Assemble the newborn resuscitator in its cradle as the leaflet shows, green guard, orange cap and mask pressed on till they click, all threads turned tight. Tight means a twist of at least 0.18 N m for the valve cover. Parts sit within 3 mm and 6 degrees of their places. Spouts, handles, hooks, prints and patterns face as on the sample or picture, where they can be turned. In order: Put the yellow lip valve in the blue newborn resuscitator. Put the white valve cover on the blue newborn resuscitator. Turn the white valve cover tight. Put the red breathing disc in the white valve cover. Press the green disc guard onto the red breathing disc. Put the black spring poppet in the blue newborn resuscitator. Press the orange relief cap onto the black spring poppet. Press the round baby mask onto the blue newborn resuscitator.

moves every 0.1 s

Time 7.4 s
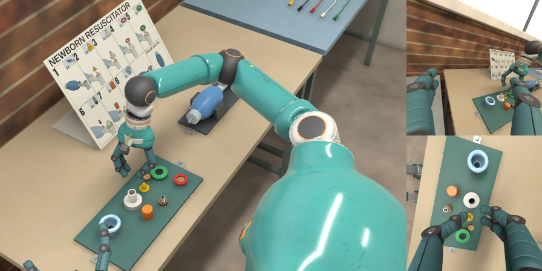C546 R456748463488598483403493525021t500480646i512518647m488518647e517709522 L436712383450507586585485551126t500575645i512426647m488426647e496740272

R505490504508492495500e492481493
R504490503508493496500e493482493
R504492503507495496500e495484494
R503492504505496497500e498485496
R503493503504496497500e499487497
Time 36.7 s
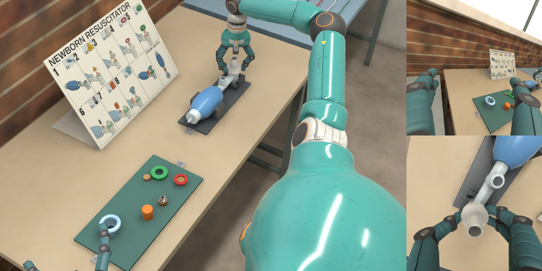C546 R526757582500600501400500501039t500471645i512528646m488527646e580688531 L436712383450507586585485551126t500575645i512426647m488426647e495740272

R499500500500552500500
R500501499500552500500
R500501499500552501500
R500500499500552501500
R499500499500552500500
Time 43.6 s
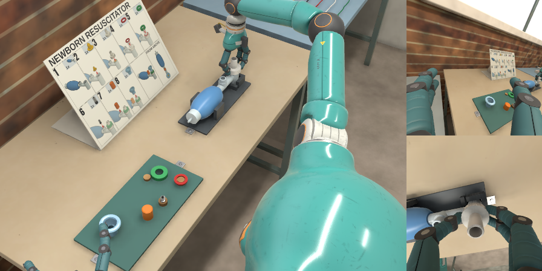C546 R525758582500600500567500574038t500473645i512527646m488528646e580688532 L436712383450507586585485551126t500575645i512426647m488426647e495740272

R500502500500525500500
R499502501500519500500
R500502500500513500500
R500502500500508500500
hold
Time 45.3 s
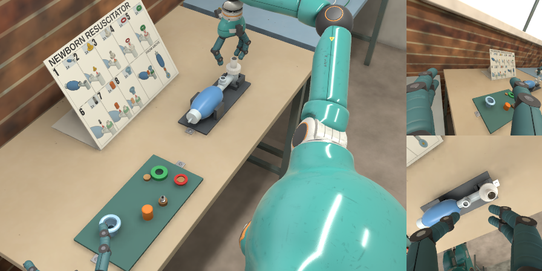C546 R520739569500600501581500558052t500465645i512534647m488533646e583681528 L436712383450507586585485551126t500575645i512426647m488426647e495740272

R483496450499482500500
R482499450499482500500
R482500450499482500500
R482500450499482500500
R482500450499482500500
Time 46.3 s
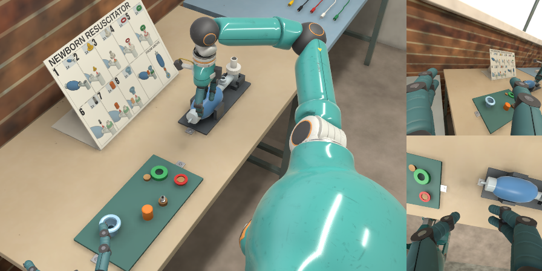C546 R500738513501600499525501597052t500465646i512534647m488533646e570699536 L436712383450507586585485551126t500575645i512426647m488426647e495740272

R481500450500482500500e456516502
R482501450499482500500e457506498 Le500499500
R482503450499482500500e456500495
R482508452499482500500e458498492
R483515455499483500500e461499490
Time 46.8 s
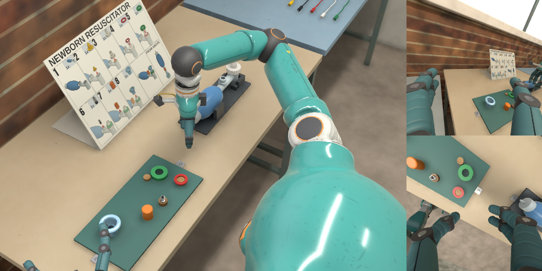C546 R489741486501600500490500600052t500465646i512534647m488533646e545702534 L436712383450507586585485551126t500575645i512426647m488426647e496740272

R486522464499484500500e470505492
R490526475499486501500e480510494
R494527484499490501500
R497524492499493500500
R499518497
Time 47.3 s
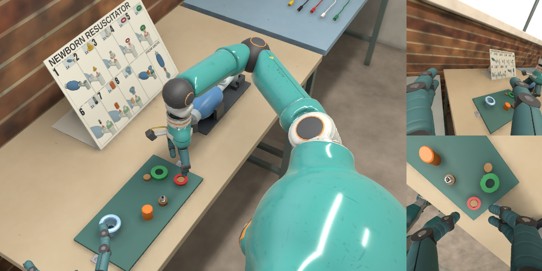C546 R485754475501600499470501595052t500465646i512534647m488533646e534708531 L436712383450507586585485551126t500575645i512426647m488426647e496740272

R500511499
R500506500
hold
hold
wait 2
R500508500
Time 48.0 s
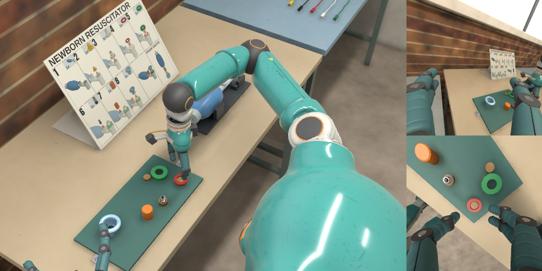C546 R485756475501600499470501595052t500465646i512534647m488533646e534709531 L436712383450507586585485551126t500575645i512426647m488426647e496740272

R500517499
R500521499
R500521500
R500519500
R500515499
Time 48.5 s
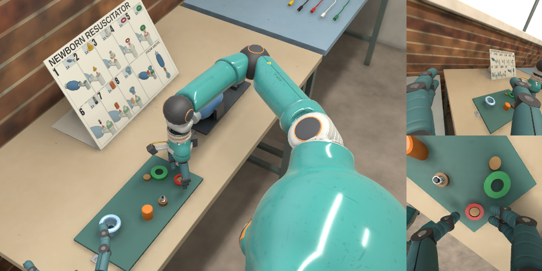C546 R485767475501600499470501596052t500465646i512534647m488533646e535714531 L436712383450507586585485551126t500575645i512426647m488426647e496740272

R500510500
R500506500
R500503500
hold
hold
Rt500505500i500495500m500495500
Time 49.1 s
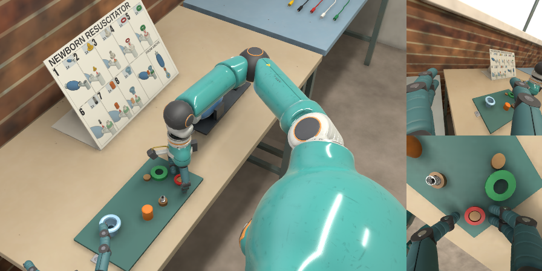C546 R485770475501600499470501596051t500465646i512534647m488533646e535716531 L436712383450507586585485551126t500575645i512426647m488426647e496740272

hold
Rt500505500i500495500
Rt500506500i500495500m500495500
Rt500506500i500495500m500495500
Rt500506500i500495500
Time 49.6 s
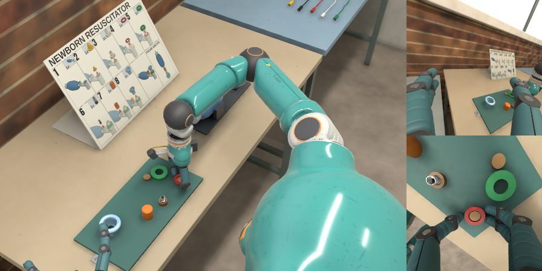C546 R485770475501600499470501595036t500474646i512526647m488526646e535716531 L436712383450507586585485551126t500575645i512426647m488426647e496740272

Rt500506500i500495500m500496500
Rt500506500i500495500m500496500
Rt500501499i500495500m500501500
Rt500504498i500498499m500498499
R500496500
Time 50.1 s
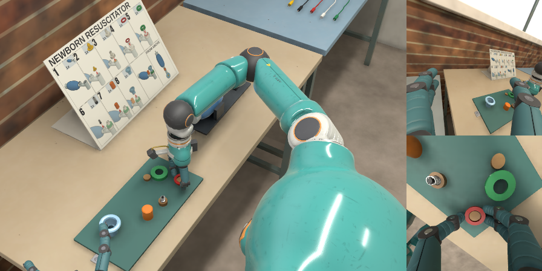C546 R485770475501600499470501596031t500476646i512523647m488525646e535716531 L436712383450507586585485551126t500575645i512426647m488426647e496740272

R500486500m500498500
R501473501500499501500
R502462504500497501500
R505458511500495500500
R508459522500493499500
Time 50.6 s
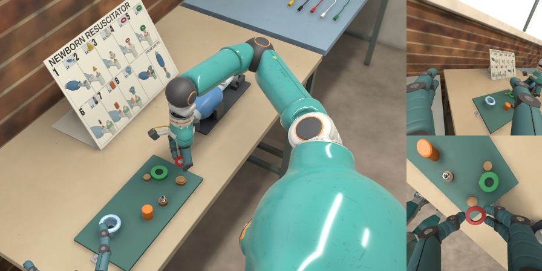C546 R487752478500600499465501594031t500477645i512524646m488525647e537708532 L436712383450507586585485551126t500575645i512426647m488426647e496740272

R512466533500492499500
R515476541501491500500
R517486545501491500500
R518495547500491499500
R518499548500491499500
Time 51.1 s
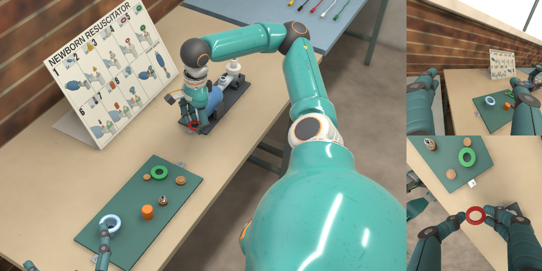C546 R496743502500600498450502587031t500477645i512524646m488525647e559698536 L436712383450507586585485551126t500575645i512426647m488426647e496740272

R518500548501491500500
R518500548501491500500
R518500548500491499500
R518500548500491499500
R518500547501491500500
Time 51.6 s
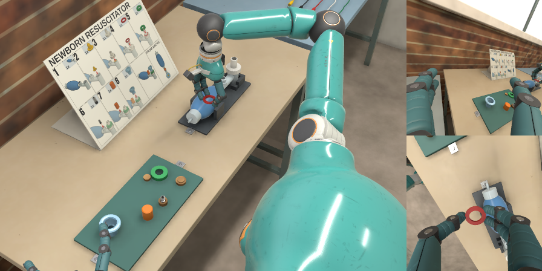C546 R506743529500600499436501577031t500477645i512524646m488525647e580687531 L436712383450507586585485551126t500575645i512426647m488426647e496740272

R518500548501491500500e518489492
R518500549500491500500e513494494
R517500549500491500500
R517500548501491500500
R517500547501491500500
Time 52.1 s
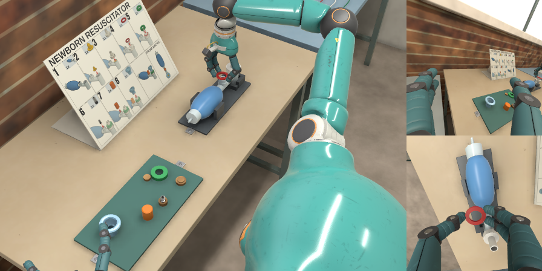C546 R516742556500600500425500566031t500477645i512524646m488525647e586683528 L436712383450507586585485551126t500575645i512426647m488426647e495740272

R517500546500491500500
R516501543500491500500
R514501538501493500500
R512500532501494499500
R509500525501496499500
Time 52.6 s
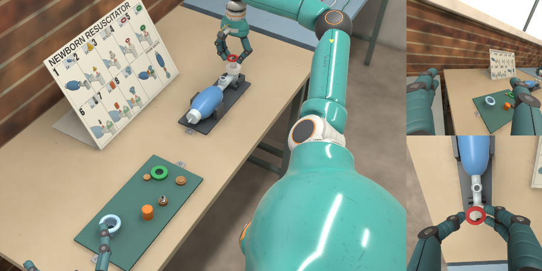C546 R525743577500600500416500555031t500477645i512524646m488525647e583685530 L436712383450507586585485551126t500575645i512426647m488426647e495740272

R506501519501498500500
R504502513
R502501507
R501500503
hold
hold
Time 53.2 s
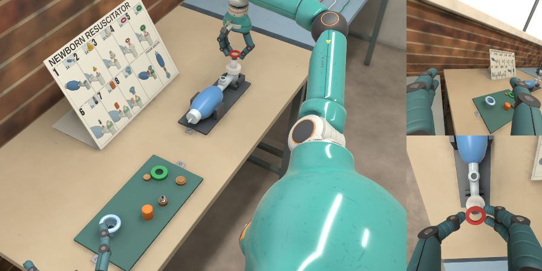C546 R526743582500600500416500554031t500477645i512524646m488525647e581687531 L436712383450507586585485551126t500575645i512426647m488426647e495740272

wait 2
R499503499
R499506499501500500500
R499508499503500501500
R499509499503500501500
R500511499502500500500
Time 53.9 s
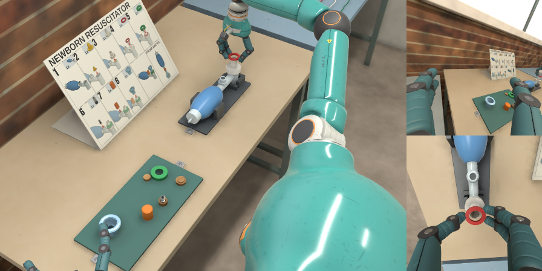C546 R526746582499600504416497554031t500477645i512524646m488525647e583686530 L436712383450507586585485551126t500575645i512426647m488426647e495740272

R500512499501500500500
R500512500
R500511500
R500509500
R499506500
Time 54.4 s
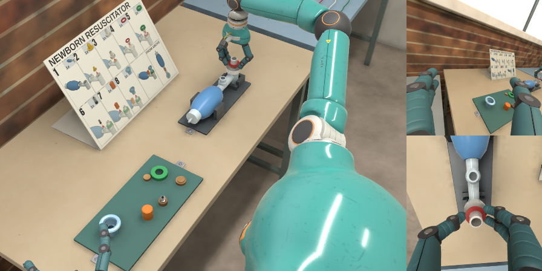C546 R526753582499600505416497554031t500477645i512524646m488525647e583686530 L436712383450507586585485551126t500575645i512426647m488426647e495740272

hold
R500501499
hold
hold
R500500500t500502500
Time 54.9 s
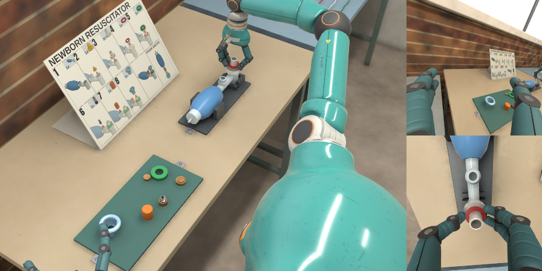C546 R526753582499600505416497554031t500477645i512524646m488525647e583686530 L436712383450507586585485551126t500575645i512426647m488426647e495740272

Rt500501500i500499500m500499500
R500499500t500499500i500501500m500501500
R500497500t500498500i500502500m500502500
R500489500t500497500i500504500m500504500
R499480499t500496500i500505500m500505500
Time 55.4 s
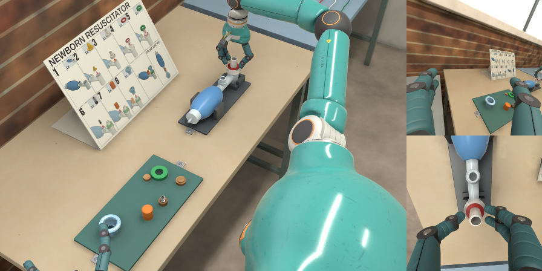C546 R526750582499600505416497554036t500474645i512527646m488528647e583686530 L436712383450507586585485551126t500575645i512426647m488426647e495740272

R495473490t500489500i500510500m500510500
R489471479500501500500t500490500m500508500
R482478467500503500500m500505500
R478488459499504500500
R476495456499503500500
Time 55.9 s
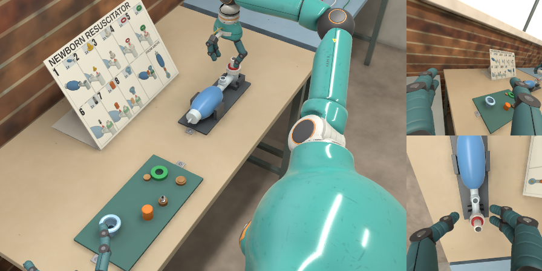C546 R517739566499600504418497557055t500464645i512535646m488536647e584684529 L436712383450507586585485551126t500575645i512426647m488426647e495740272

R476498455499503500500t500499500
R476500455499504500500
R476500455499504500500
R475500455499504500500
R475500455499504500500
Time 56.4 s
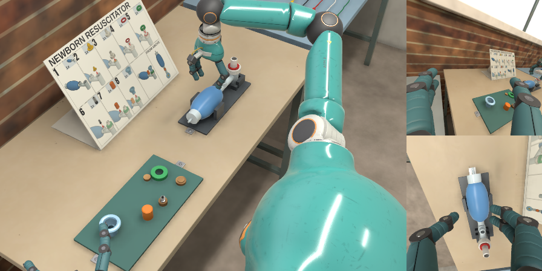C546 R503738540500600503422498563055t500463645i512536646m488536647e578688532 L436712383450507586585485551126t500575645i512426647m488426647e495740272

R476500456499504500500e475515508
R476500455498504500500e470513506
R475500455499504501500e466515505
R475501455499504500500e463518504
R475500455498504500500e460516501
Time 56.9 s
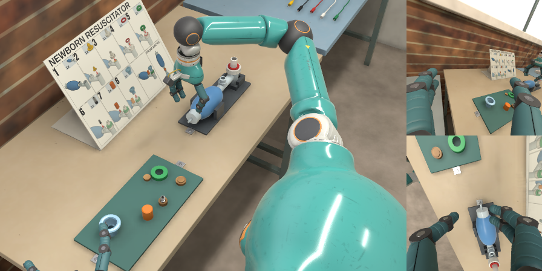C546 R489738515500600501427499568055t500463645i512536646m488536647e561697535 L436712383450507586585485551126t500575645i512426647m488426647e495740272

R475500455499504500500e457512497
R475501455499504500500e456510494
R475504456499504500500e459504491
R476510457499504500500e463504490
R479515461499503501500
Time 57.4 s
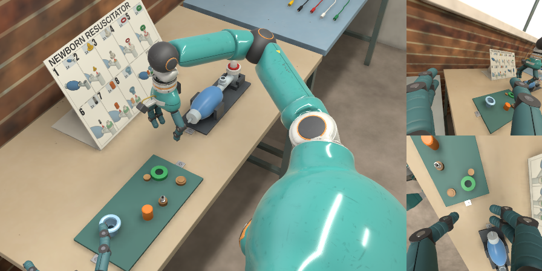C546 R477740493501600500432500573055t500463645i512536646m488536647e537701532 L436712383450507586585485551126t500575645i512426647m488426647e496740272

R483522468498503500500
R487524478498503500500
R493525488
R497523494500501501500
R499517497
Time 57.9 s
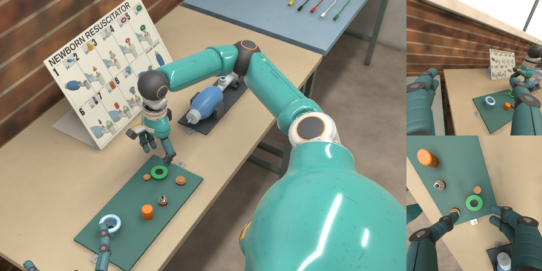C546 R470754482500600499435501576055t500463645i512536646m488536647e528708528 L436712383450507586585485551126t500575645i512426647m488426647e495740272

R499510499
R500505500
R500502500
hold
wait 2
R500509500
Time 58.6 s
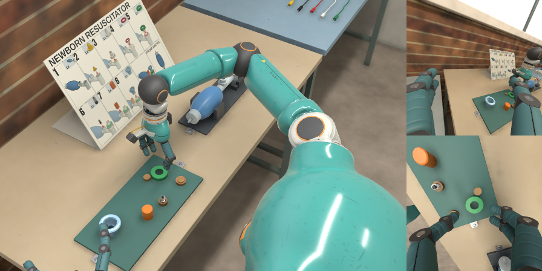C546 R470756482500600499435501576055t500463645i512536646m488536647e528710528 L436712383450507586585485551126t500575645i512426647m488426647e496740272

R500518500
R500523500499500499500
R500522500
R500520500500500500500
R500516499
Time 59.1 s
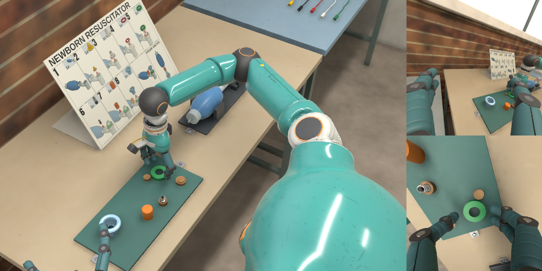C546 R470766482501600498435502576055t500463645i512536646m488536647e529715529 L436712383450507586585485551126t500575645i512426647m488426647e496740272

R500511500
R500506500
R500503500
hold
Rm500501500
hold
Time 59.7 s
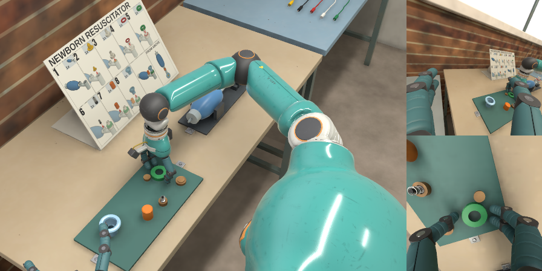C546 R470770482501600499435501576055t500463645i512536646m488535646e529716529 L436712383450507586585485551126t500575645i512426647m488426647e496740272

Rt500504500i500496500m500496500
Rt500505500i500495500m500495500
Rt500505500
Rt500505500i500495500m500495500
Rt500505500i500495500m500495500
Rt500505500i500495500m500495500
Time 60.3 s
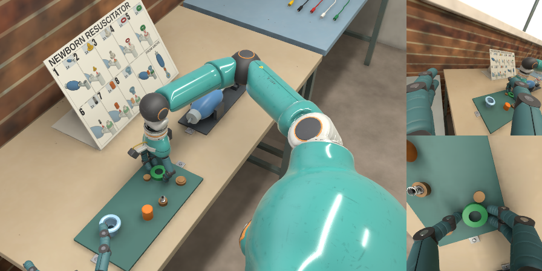C546 R470770482500600499435501576044t500470646i512530646m488532646e529716529 L436712383450507586585485551126t500575645i512426647m488426647e496740272

Rt500502500i500499500m500495500
Rm500499500
Rt500504499i500497500m500498500
Rt500508498i500494499m500495499
R500500500
R501492500
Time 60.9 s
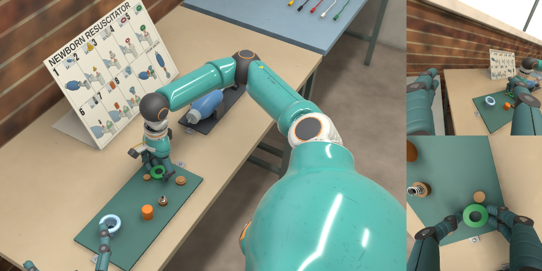C546 R470770482500600499435501576041t500472645i512529647m488530647e529716529 L436712383450507586585485551126t500575645i512426647m488426647e496740272

R501480500i500494499m500494499
R501466503500499500500e501481501
R503457506
R508455514500498500500
R513458523500497500500
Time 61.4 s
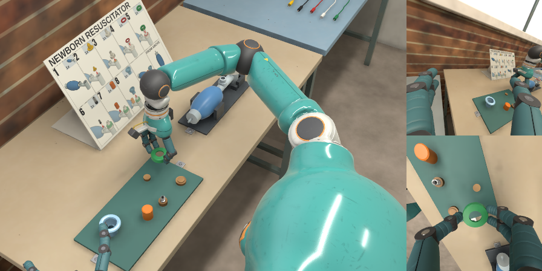C546 R471754483500600498434501575041t500472645i512529647m488530647e531707530 L436712383450507586585485551126t500575645i512426647m488426647e495740272

R518468533501496500500
R522479540501496499500
R524489543500496499500
R524495546500496500500
R525499546500496500500
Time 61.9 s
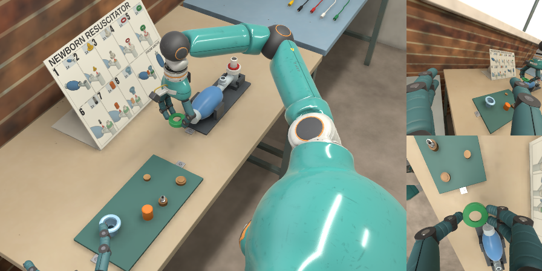C546 R483741504500600499429501570041t500472645i512529647m488530647e552699535 L436712383450507586585485551126t500575645i512426647m488426647e495740272

R525500546501496499500
R524500546501496499500
R524500545500497500500
R525500546500497500500
R525500545501496500500
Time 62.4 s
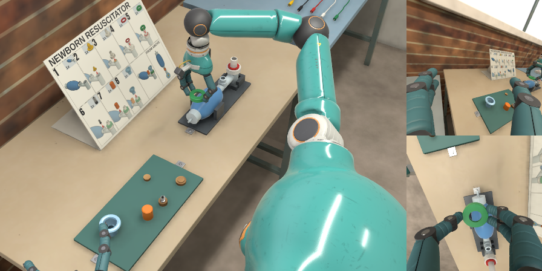C546 R498741532500600499424501565041t500472645i512529647m488530647e572692534 L436712383450507586585485551126t500575645i512426647m488426647e495740272

R524501545501496500500
R524500546500496500500
R524500546500496499500
R525500546501496499500
R524500545501496500500
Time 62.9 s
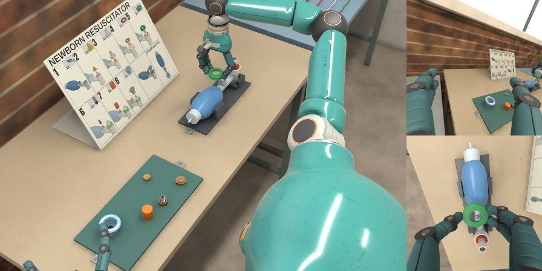C546 R512741558500600500419501559041t500472645i512529647m488530647e582686531 L436712383450507586585485551126t500575645i512426647m488426647e495740272

R523500543501496500500
R521501539500497500500
R518501534500497500500
R514502527
R511502522501499500500
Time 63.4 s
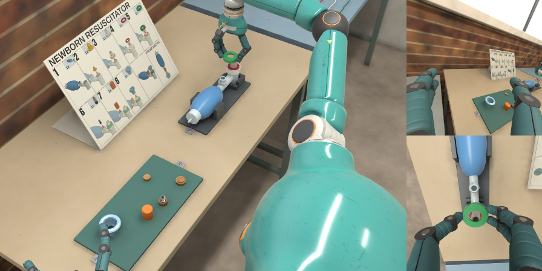C546 R523741578500600500416500554041t500472645i512529647m488530647e582687531 L436712383450507586585485551126t500575645i512426647m488426647e495740272

R508502515
R505502509
hold
R500500501
hold
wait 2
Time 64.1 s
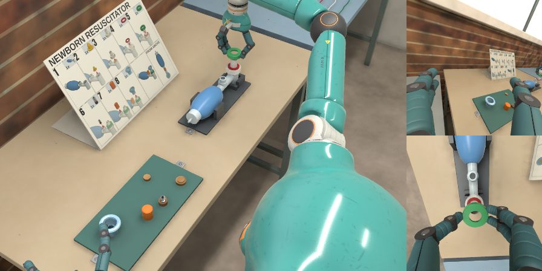C546 R526742583500600501416499554041t500472645i512529647m488530647e581688531 L436712383450507586585485551126t500575645i512426647m488426647e495740272

R500503499t500515496i500487497m500488497
R500506498t500528489i500477493m500478493
R500508498499500501500t500537482i500470488m500471489
R500510499m500471490
R500512499t500536482i500470488
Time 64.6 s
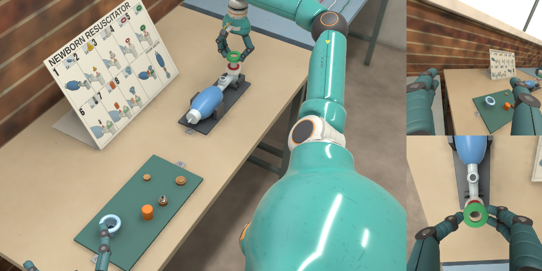C546 R526745582499600500416499554038t500473645i512528646m488529646e581687531 L436712383450507586585485551126t500575645i512426647m488426647e495740272

R500513500m500470490
R500513500
R500512500
R500509500
R500507500
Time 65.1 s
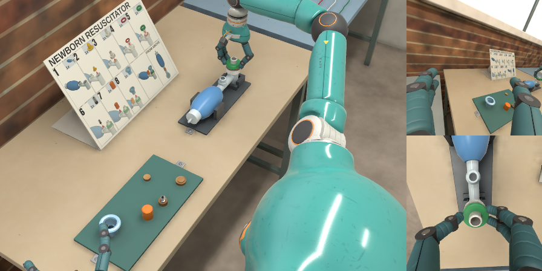C546 R526752582499600500416499554038t500474645i512528646m488529646e581688531 L436712383450507586585485551126t500575645i512426647m488426647e495740272

R500506499
R500507500
R500510500
R500514500
R499517500
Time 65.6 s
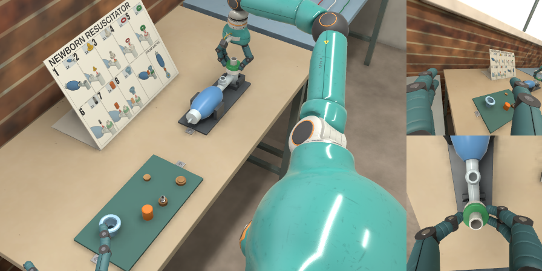C546 R526754582498600501416498554037t500474644i512528646m488529646e582688531 L436712383450507586585485551126t500575645i512426647m488426647e495740272

R499519500499499499500
R499520500
hold
R499515500i500471490m500471490
R499510500
